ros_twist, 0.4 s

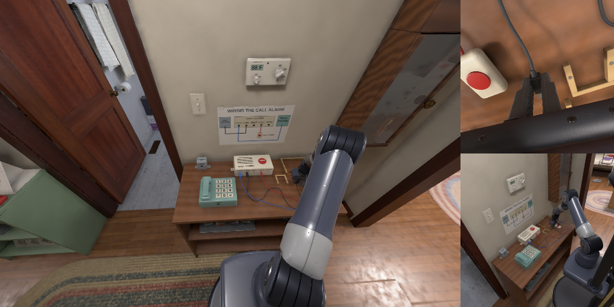R 546 -272 34, 20 -2 -98, 10 99 0, 14. Base. Head -3 44. Camera 24 148 788, 72 -4 -69, -5 -100 0

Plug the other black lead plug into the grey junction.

twist: {linear: {x: 0.026, y: 0.207, z: 0.089}, angular: {x: -0.01, y: 0.00, z: 0.03}}
gripper: {position: 0.000}
cmd_vel: {linear: {x: 0.000, y: 0.000}, angular: {z: 0.000}}
head: {pan: 0.00, tilt: 0.00}
